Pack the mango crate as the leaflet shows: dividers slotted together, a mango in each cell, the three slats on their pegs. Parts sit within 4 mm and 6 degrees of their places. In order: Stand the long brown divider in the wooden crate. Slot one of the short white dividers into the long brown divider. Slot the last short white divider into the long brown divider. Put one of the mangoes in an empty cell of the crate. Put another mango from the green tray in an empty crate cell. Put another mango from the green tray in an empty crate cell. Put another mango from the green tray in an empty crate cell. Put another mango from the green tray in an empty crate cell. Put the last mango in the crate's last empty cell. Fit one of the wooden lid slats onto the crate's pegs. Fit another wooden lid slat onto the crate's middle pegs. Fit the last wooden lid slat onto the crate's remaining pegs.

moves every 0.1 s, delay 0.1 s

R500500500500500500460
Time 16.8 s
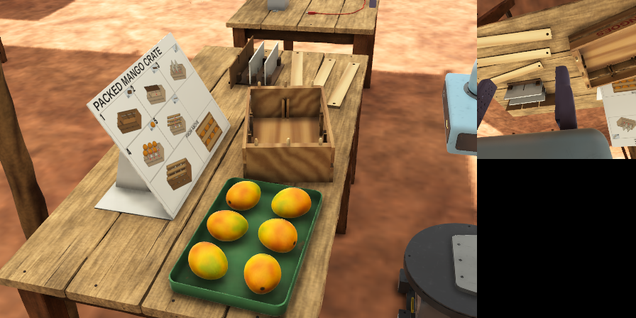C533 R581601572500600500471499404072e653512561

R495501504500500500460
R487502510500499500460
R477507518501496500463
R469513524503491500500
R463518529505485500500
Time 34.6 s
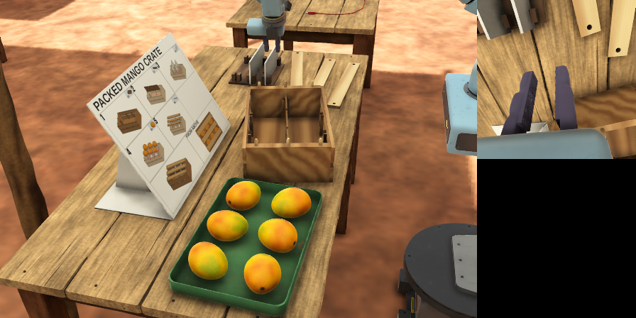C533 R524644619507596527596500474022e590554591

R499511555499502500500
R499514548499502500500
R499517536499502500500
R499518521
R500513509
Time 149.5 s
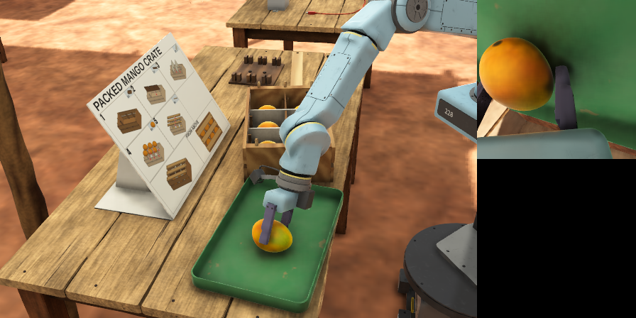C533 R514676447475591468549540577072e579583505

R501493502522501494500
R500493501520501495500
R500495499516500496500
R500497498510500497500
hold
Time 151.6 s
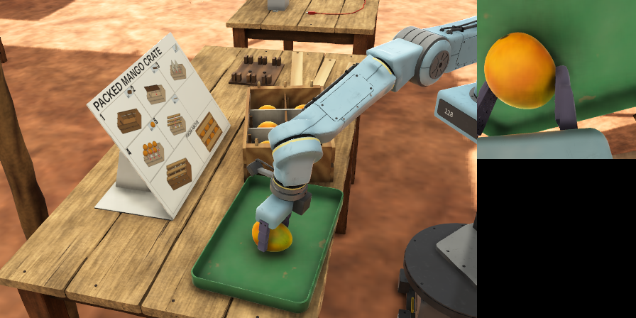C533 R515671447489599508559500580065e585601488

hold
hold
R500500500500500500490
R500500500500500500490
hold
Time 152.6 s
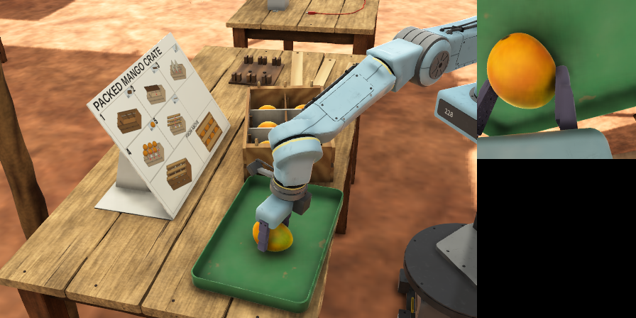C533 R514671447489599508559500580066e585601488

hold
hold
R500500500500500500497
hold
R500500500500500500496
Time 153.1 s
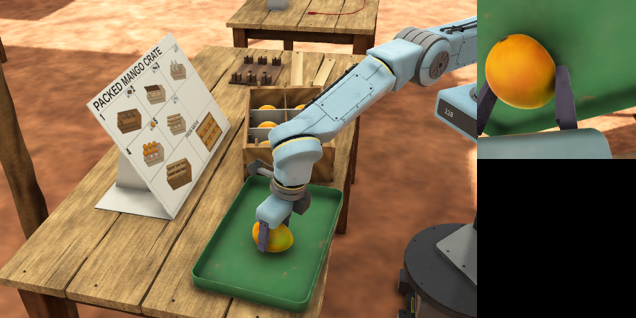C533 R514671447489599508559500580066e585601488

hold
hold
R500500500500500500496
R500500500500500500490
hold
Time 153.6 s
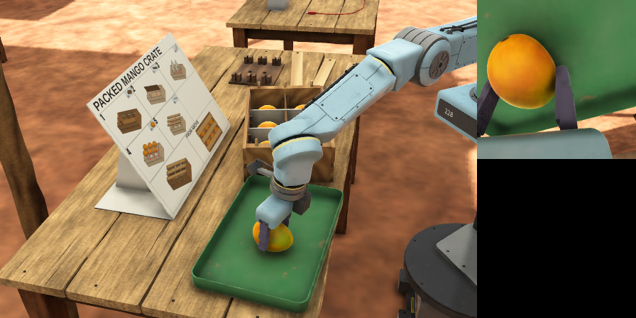C533 R514671447489599508559500580063e585601488

R500500501500500500510
hold
R500500500
R500500499500500500491
hold
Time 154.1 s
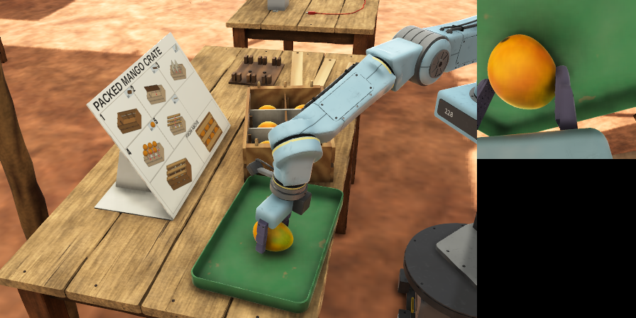C533 R514671447489599508559500580072e585601488

R500500500
R500500500500500500497
hold
hold
R500500500500500500490
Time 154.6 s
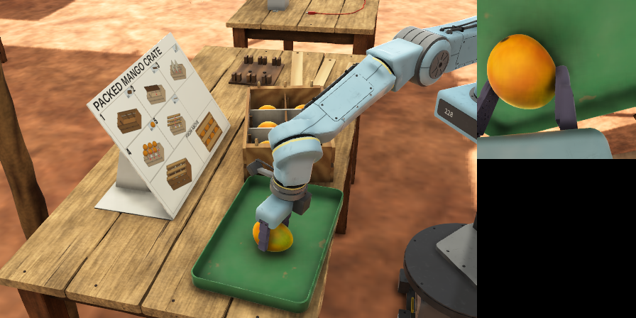C533 R514671447489599508559500580064e585601488

R500500500500500500490
hold
R500500501500500500505
hold
hold
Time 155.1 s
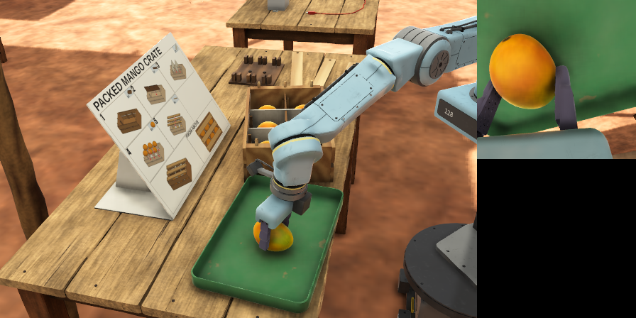C533 R514671447489599508559500581061e585601488

R500500499500500500496
hold
R500500500
hold
hold
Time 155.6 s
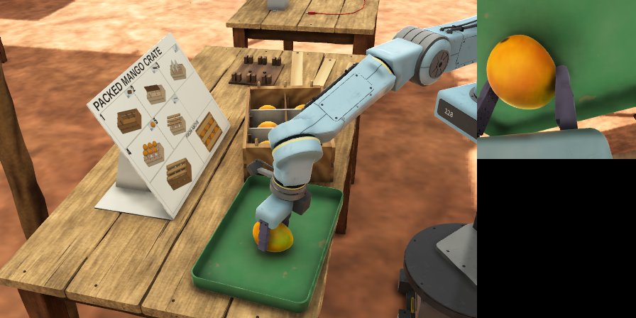C533 R514671447489599508559500581064e585601488

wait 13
R500490501500502500500
R501481501499506500500
R501474502498514501500
R501474505496523501500
R501474507495528501500
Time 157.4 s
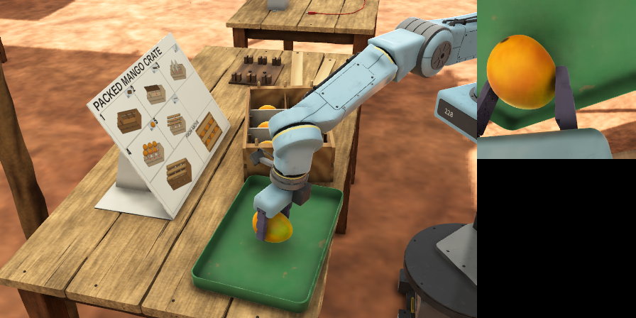C533 R515665447490599508568501573064e585595489

R502475510496530501500
R503478511496530501500
R503480513495531501500
R502482515495531501500
R503485515496531501500
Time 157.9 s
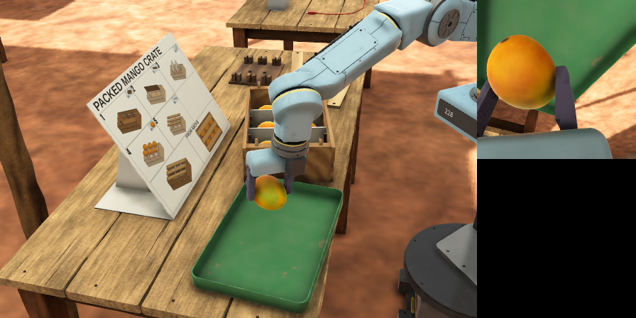C533 R516652453491600504597508525064e588580492

R503486515496531500500
R503487515496531500500
R503489517496531500500
R504491517496531499500
R503491517496531499500
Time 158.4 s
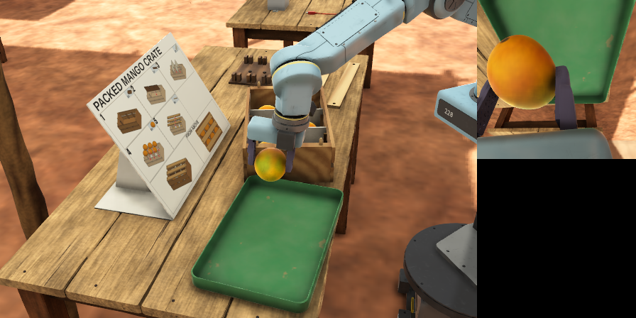C533 R517645462492600501594508466064e591568496

R502492517497531499500e508488501
R503493517497531499500e508489500
R504494516496531499500e507489501
R503494517496531499500
R503495518497531498500
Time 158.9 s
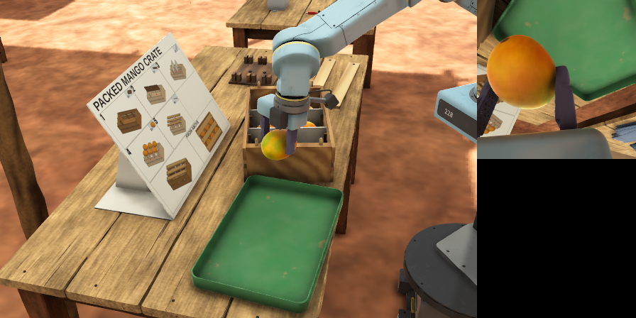C533 R519641471493600497558502418064e595561497

R503496518497531498500
R504497518497531498500
R504496517497531497500
R503496518497531497500
R503498518497530497500
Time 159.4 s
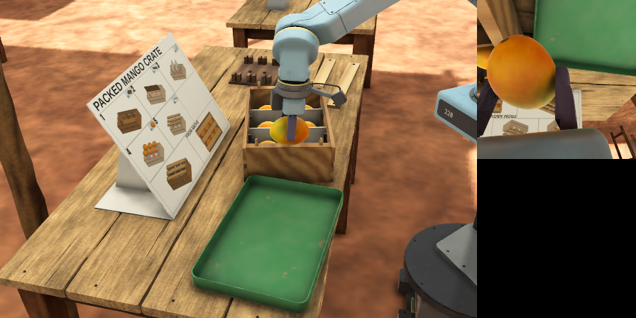C533 R521639481495600494501494400064e598556499

R504498519498531497500
R504498519498531497500
R504498519497531497500
R503499520497531496500
R503500521498530496500
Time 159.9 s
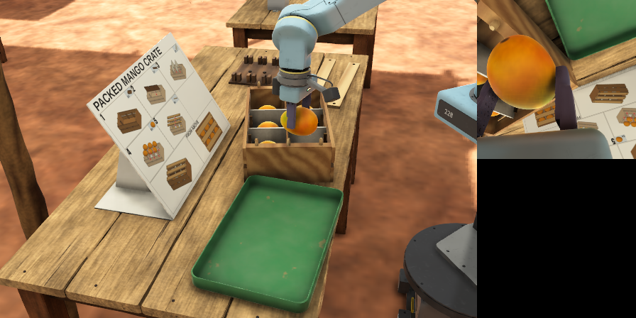C533 R523638491495599491444490418064e600554499

R504501521498530496500e501501497
R505501522498531496500
R504503523498531495500
R504505525498530495500
R505507526498530495500
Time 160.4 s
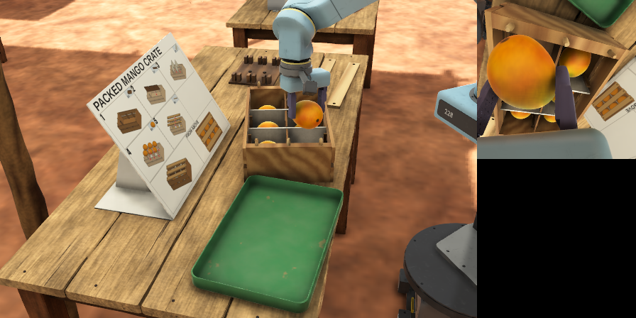C533 R525639503497599488407493464064e600554499

R505510524498528495500
R503518518499520497500
R502526511499511498500
R501526505500505499500
R501520502
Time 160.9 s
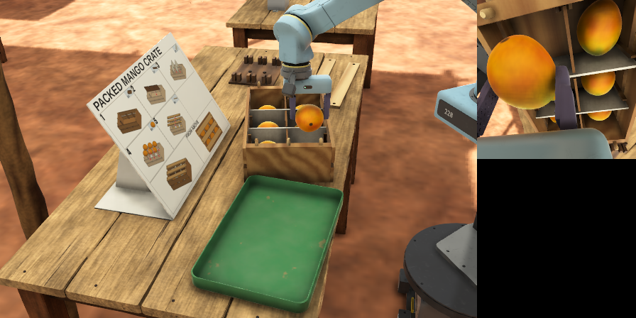C533 R527647514498599486400499506064e597558499

R501511500
hold
hold
hold
R500502498499499500500
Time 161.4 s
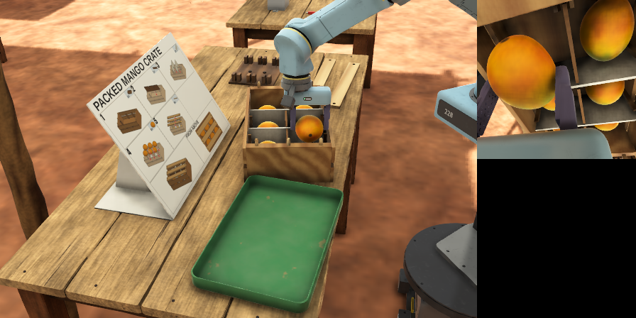C533 R528653514498599486400499508064e595560499

R499506496
R499510497
R500512499
R499509500
R499507500
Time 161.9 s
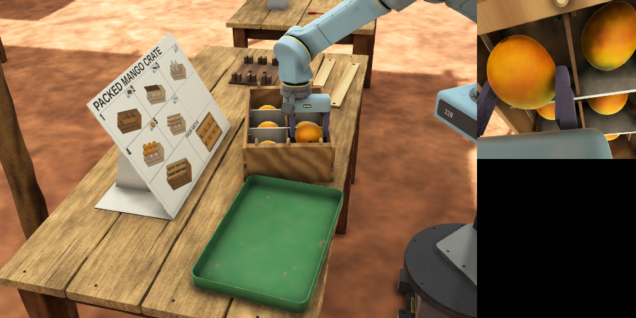C533 R527658513498599485400499507064e593563498

R499506500
R500506501e498506497
R500505500
R501504500
R502503500
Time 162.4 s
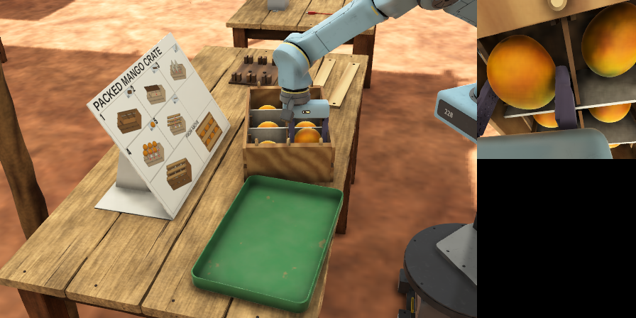C533 R527661513498599485400499507064e592566497

R503503500
R502503499
R501506500
R501509500
R500511500
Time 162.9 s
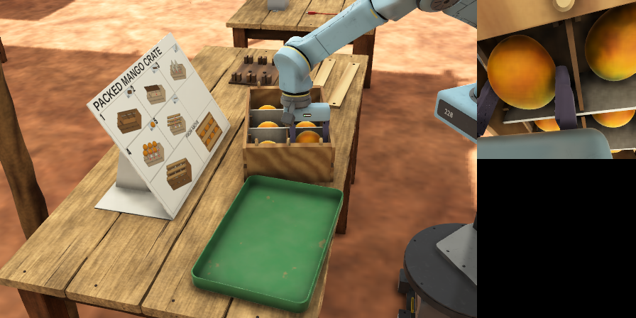C533 R527664513498599485400499507064e592567497

R500510500
R500510500
R500509500
R500507500
R500503500
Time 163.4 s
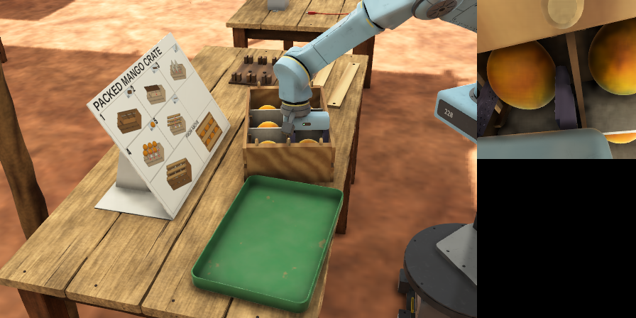C533 R527669513498599485400499507064e590570497

hold
hold
R499500500500500500503
hold
R499500500
hold
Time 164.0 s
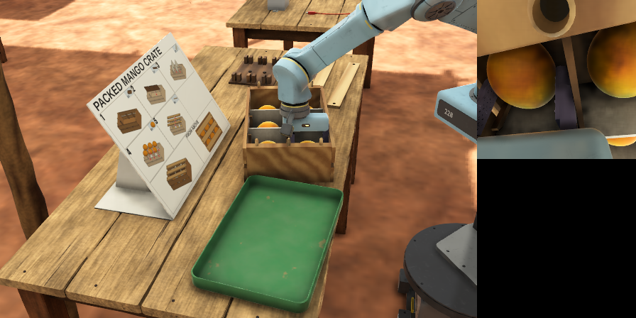C533 R527670513499599486400500507066e589571497

hold
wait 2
R501494500
R501486500
R500477500
R500471501
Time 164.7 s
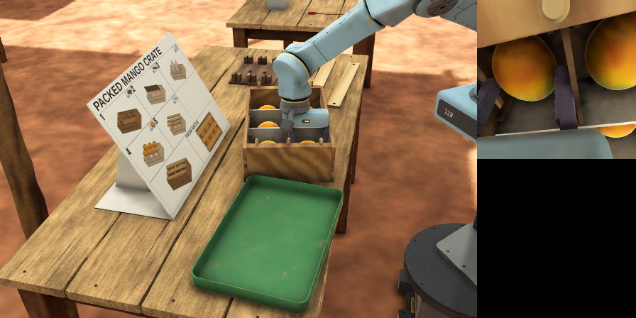C533 R527666513498599486400499507066e590569497

R501464502
R504461507500498500500
R512471522501489502500
R520483537502479503500
R523491542503473503500
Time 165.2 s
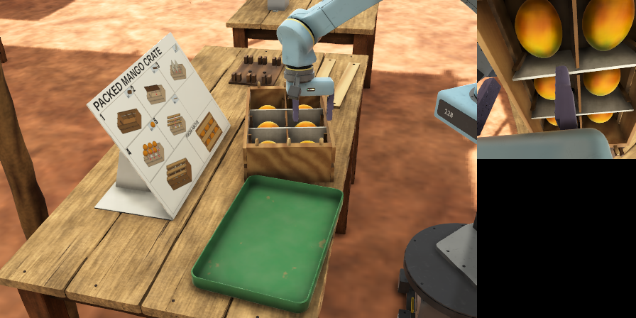C533 R531649520498599486400497496067e596556501

R522495539504470503500e505479523
R520498536504469502500
R519499534504469502500
R517500533503470502500
R517500530503470501500
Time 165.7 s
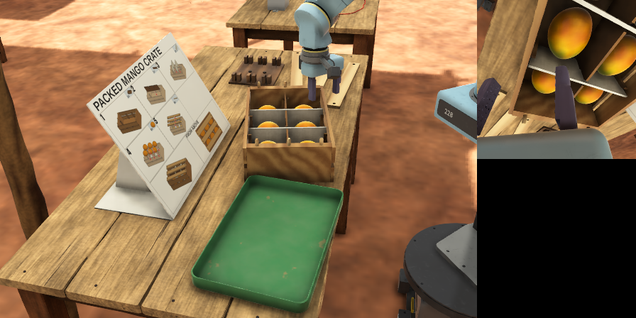C533 R542647541499600492419495442067e599544515

R516501530504469501500
R516501530504469501500
R515501529503470500500
R516502529503469500500
R515502528503469500500
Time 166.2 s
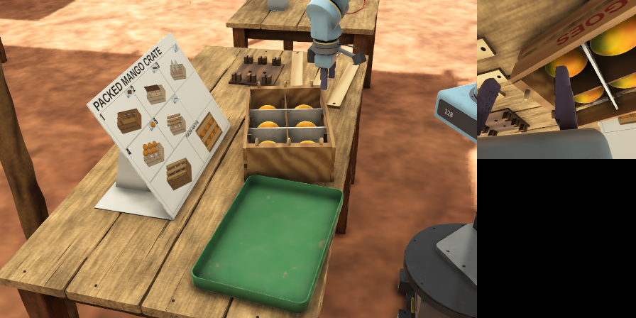C533 R551647557500600499465499407067e601538530

R515502528503469499500
R515503528503470499500
R516503528503470498500
R515503528503470498500
R515504529503469498500e502497520
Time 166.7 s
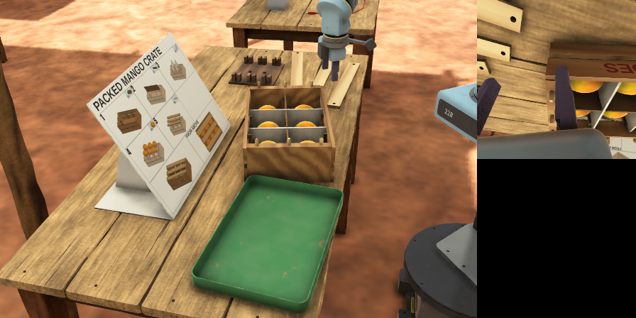C533 R560649573502600505523504403067e602534543

R516505530503469497500
R516506529502470497500
R517508531502470497500
R518509533503469496500
R518512533503470496500
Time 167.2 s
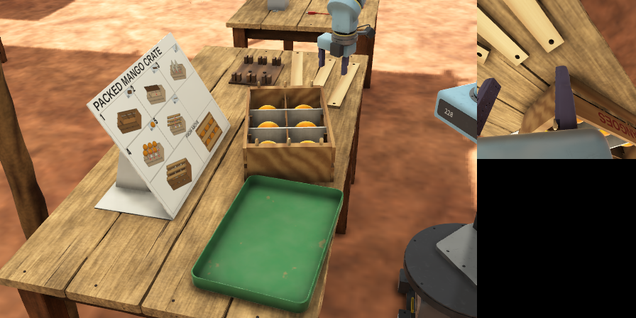C533 R569653590503599511573505432067e604533556

R518515534502470496500
R517520531501473496500
R514523526502478496500
R508523517501487498500
R504519508500494499500
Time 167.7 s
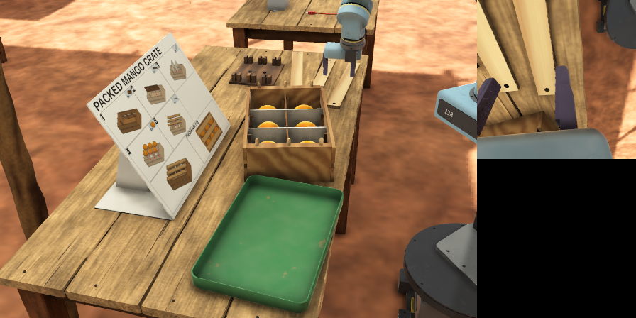C533 R578663606504599517597500475067e602538571

R501511503
R500504500
hold
hold
R498507501501506500483
R497515501501511500500
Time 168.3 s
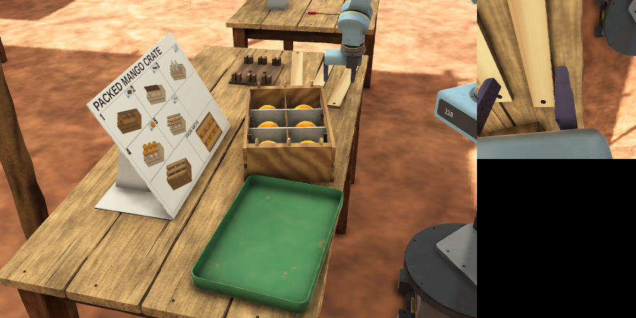C533 R579667607504599516598500478067e599542575

R497519501500512500500
R498518501500510500500
R499515501
R498511500
R498507501
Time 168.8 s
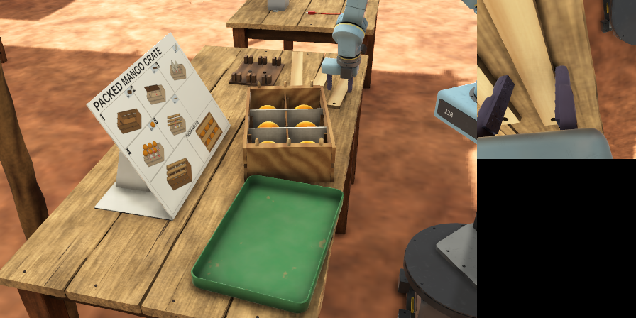C533 R578676608507598516592500462050e592549575

R498505501
hold
hold
hold
R500500500500500500460
R500500500500500500460
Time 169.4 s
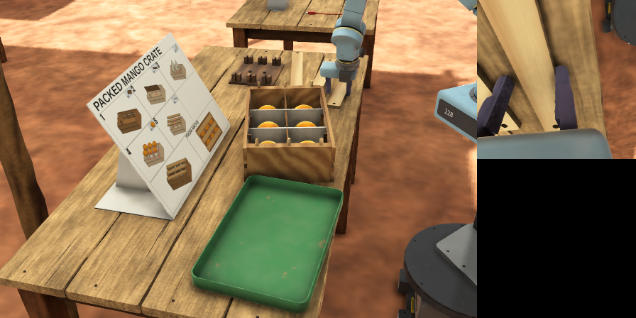C533 R577678608507598516593500462050e590551576

R500500500500500500460
R500500500500500500460
hold
hold
R500493500
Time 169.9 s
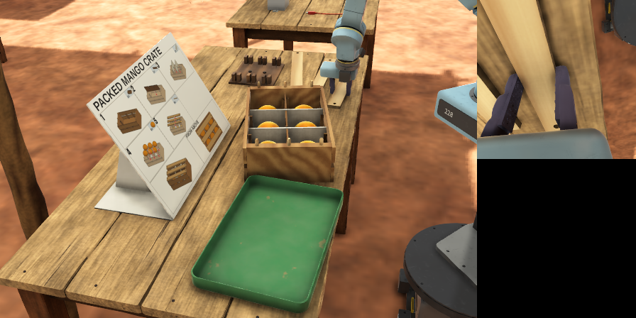C533 R577678608507598516593500462037e590551576

R500482499
R498468497
R495456494500499500500
R490449487500497500500e527467474
R483448477500496500500
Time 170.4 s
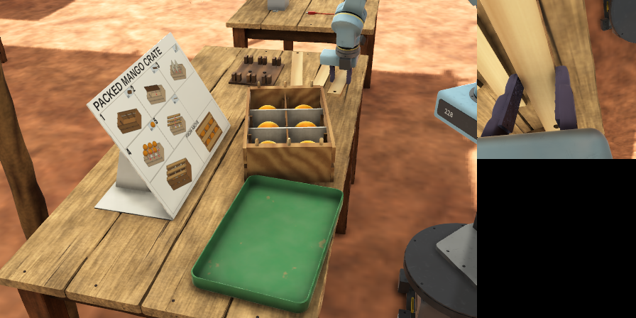C533 R576665607506598516593500463037e598541572

R475455466500495500500
R470465459500495499500
R466476454500495499500
R462483450500495500500
R462490450500494500500
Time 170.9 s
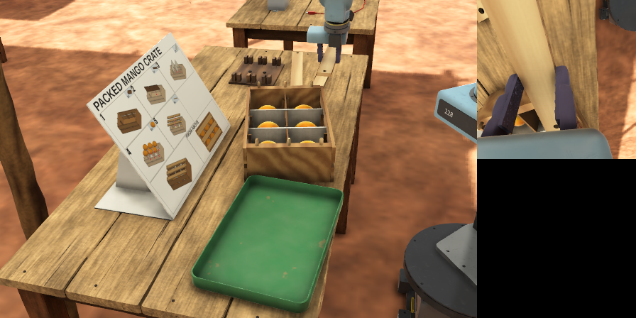C533 R562643588505598516596500471037e607531555

R462494449500494500500
R462498449500494500500
R462501449500494501500
R462504449500494501500
R462505448500495500500
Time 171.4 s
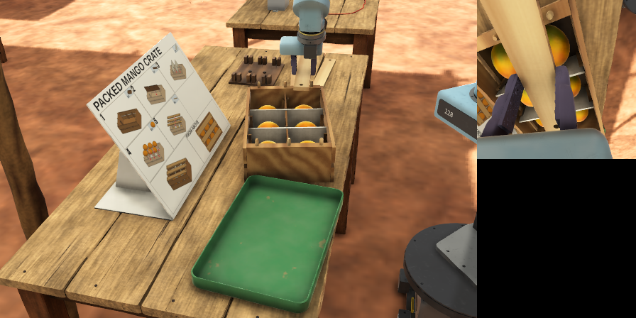C533 R540640560503598517598500482037e600536541

R463507449500495500500e479526472
R462508450500495500500
R464508452500496500500
R468509458500497501500
R475509465500498501500
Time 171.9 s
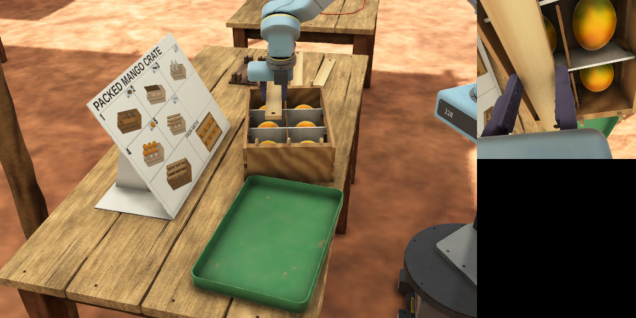C533 R519644532502598517600499491037e588551527

R482508476
R489506487
R496503495
hold
hold
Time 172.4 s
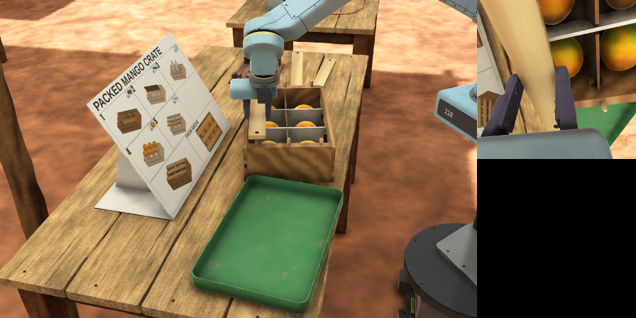C533 R510648520501598517600500493037e583561522

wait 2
R500501501
R499504502499500501500
R499505501
R500504501
R501503500
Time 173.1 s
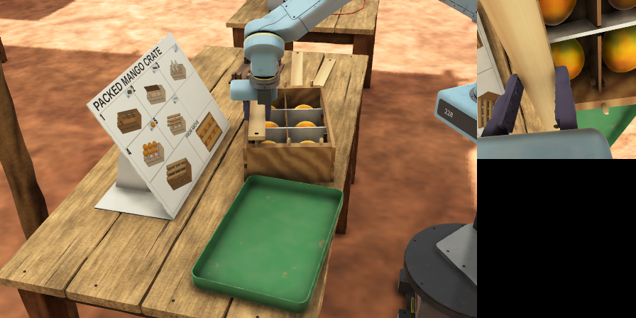C533 R510649520500599516600501493037e582561522

R500503500
R500504500
R500506500
R500506501
R500506500
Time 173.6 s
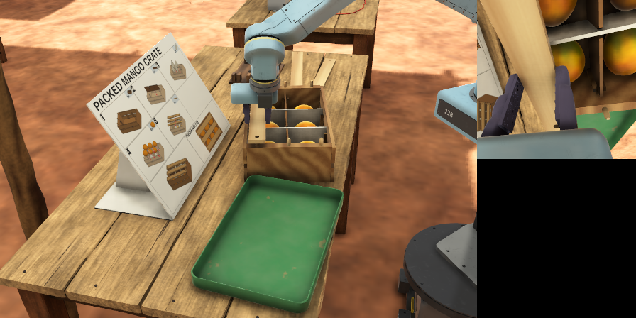C533 R510651520500599516600501493037e582562522

R500506500
R500504500
R500502500
hold
hold
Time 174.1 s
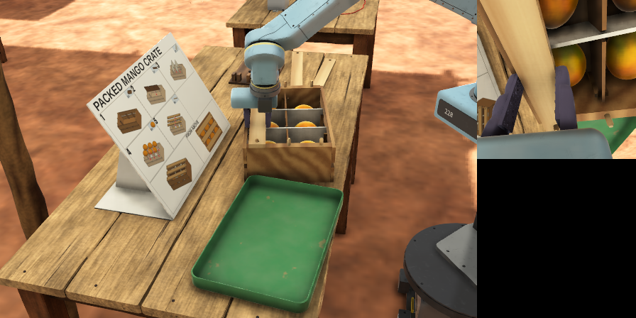C533 R510654520500599517600501493037e581564522

R500500500500500500513
hold
hold
hold
R500499500
R502493500
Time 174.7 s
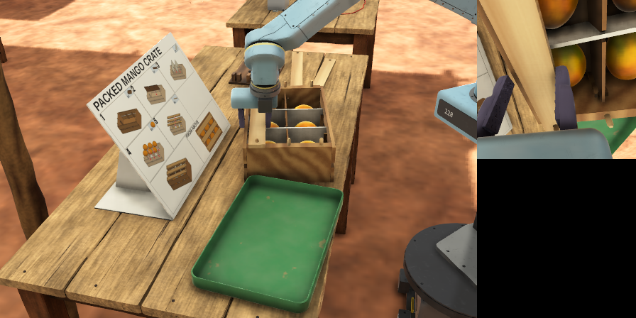C533 R510654520500599517600501493050e581564522

R504485502
R508478511
R512475522
R520480538500501500500
R526489549
